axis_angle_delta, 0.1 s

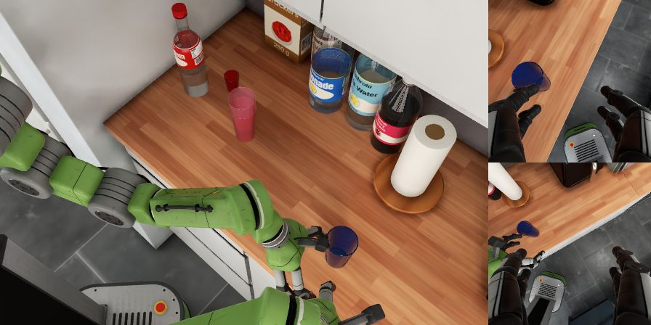R 635 -167 347, 36 11 -93, 28 -96 0, 126, tips 18 -74 147, 18 74 147, -18 74 147, -18 -74 147. L 622 -3 157, 44 -16 -88, -35 -94 0, 94, tips 18 55 146, 18 -55 147, -18 -55 147, -18 55 147. Camera 537 -281 1096, -3 49 -87, 100 -3 -6

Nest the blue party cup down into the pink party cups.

right position: 0.0 0.0 0.0
left position: 0.2 0.4 0.1; rotation: 0.04 0.06 1.00 0.5; gripper: 9.4; thumb: 0.0 0.0 0.0; index: 0.0 0.0 0.0; middle: 0.0 0.0 0.0; ring: 0.0 0.0 0.0
